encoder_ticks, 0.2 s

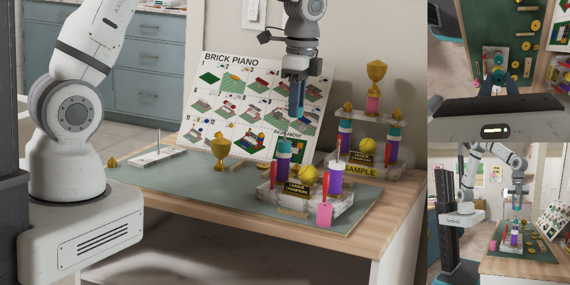R joints 26 22 102 1 55 52, 524 -219 212, 1 1 -100, 98 20 1, 27. Torso joints 485. Base. Camera -814 -917 568, 79 54 -28, 57 -82 5
2340,2298,3212,2058,2679,2641,27,485,0,0,2048

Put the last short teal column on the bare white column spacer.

2396,2338,3136,2051,2714,2594,24,485,0,0,2048
